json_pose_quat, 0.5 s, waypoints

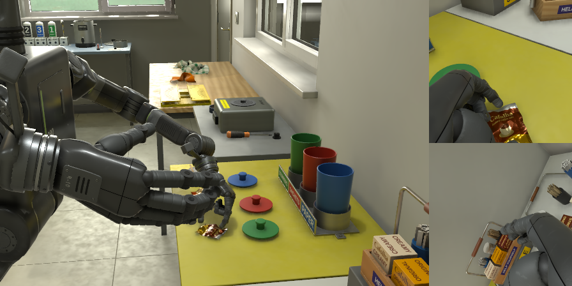R 383 -469 461, 64 76 -8, 70 -63 -34, 96, tips 15 -12 123, 21 106 124, 4 106 125, -13 107 122, -28 104 102. L 408 140 32, -26 -47 -84, -89 46 1, 31, tips 15 -15 124, 15 -79 125, 6 -44 74, -10 -40 66, -21 -39 60. Base. Camera 433 -979 662, -2 94 -34, 100 1 0
{"right": {"position": [0.383, -0.469, 0.461], "rotation": [0.387, -0.710, -0.190, -0.556], "gripper": 0.096, "thumb": [0.015, -0.012, 0.123], "index": [0.021, 0.106, 0.124], "middle": [0.004, 0.106, 0.125], "ring": [-0.013, 0.107, 0.122], "little": [-0.028, 0.104, 0.102]}, "left": {"position": [0.408, 0.140, 0.032], "rotation": [0.242, 0.499, -0.820, 0.142], "gripper": 0.031, "thumb": [0.015, -0.015, 0.124], "index": [0.015, -0.079, 0.125], "middle": [0.006, -0.044, 0.074], "ring": [-0.010, -0.040, 0.066], "little": [-0.021, -0.039, 0.060]}, "base": [0.000, 0.000, 0.000]}

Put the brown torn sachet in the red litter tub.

{"right": {"rotation": [0.387, -0.711, -0.190, -0.556]}, "left": {"position": [0.408, 0.140, 0.012], "rotation": [0.241, 0.499, -0.820, 0.142], "gripper": 0.058, "thumb": [0.015, 0.002, 0.125], "index": [0.015, -0.095, 0.126], "middle": [0.006, -0.043, 0.074], "ring": [-0.010, -0.041, 0.066], "little": [-0.022, -0.039, 0.059]}}
